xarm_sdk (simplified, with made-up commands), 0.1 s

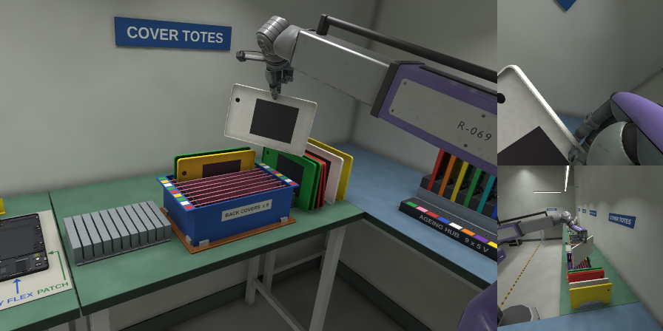R 826 -53 353, 11 -27 -96, 71 -66 27, 0, tips 15 43 120, 23 57 121, 5 55 122, -8 29 64, -17 31 57. Base. Camera 51 597 539, 74 -55 -38, -57 -82 9
arm.set_servo_cartesian([826.3, -53.3, 352.6, 164.4, 6.6, 45.3])
arm.set_gripper_position(0)
arm.move_thumb(14.9, 42.7, 120.2)
arm.move_index(23.0, 56.7, 121.2)
arm.move_middle(5.5, 54.6, 122.1)
arm.move_ring(-8.2, 29.0, 64.2)
arm.move_little(-17.3, 30.6, 56.5)
base.move(0.0, 0.0, 0.0)

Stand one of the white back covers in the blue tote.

arm.set_servo_cartesian([828.8, 0.7, 351.5, 164.5, 6.0, 60.4])
arm.move_thumb(15.0, 52.0, 116.0)
arm.move_index(22.5, 52.9, 120.3)
arm.move_middle(5.4, 47.4, 118.3)
arm.move_ring(-8.7, 29.4, 62.9)
arm.move_little(-16.5, 31.1, 57.9)
base.move(0.0, -0.1, 0.0)
